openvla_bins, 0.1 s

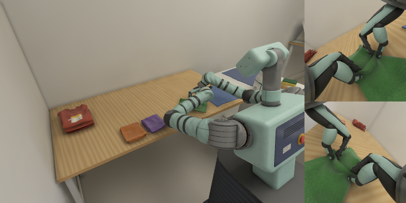R 295 -2 1300, -3 95 31, -100 -5 6, 4, tips 14 26 104, 18 41 105, 6 44 105. L 273 37 1242, 15 67 73, 84 31 -45, 4, tips 14 -27 104, 19 -42 106, 2 -44 103. Base. Camera 1523, -4 -84 -55

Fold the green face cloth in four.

128 122 124 128 128 128 0 128 128 128 128 128 128 128 128 128 128 122 124 128 129 127 0 128 128 128 128 128 128 128 128 128 128 128 128
